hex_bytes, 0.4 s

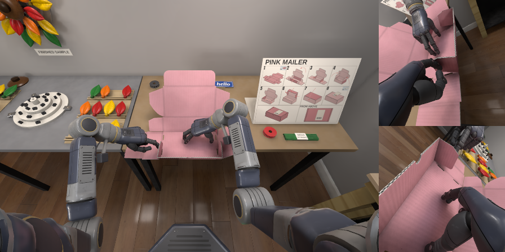R 42 617 396, -2 100 8, -100 -2 2, 96, tips 16 -9 123, 24 106 124, 6 106 126, -9 40 66, -21 39 59. L -191 586 331, 7 100 3, -93 8 -37, 0, tips 33 -78 95, 29 -110 118, 6 -40 64, -10 -37 59, -22 -37 54. Base. Head 0 52. Camera 1432, 0 79 61, 100 0 0

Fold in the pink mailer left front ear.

8008008008008008000008008008008008008008008008008008008008008008008B56367F25B17F7A54FFF8008008007FA7F3809800800800800800800800800800800800800800800
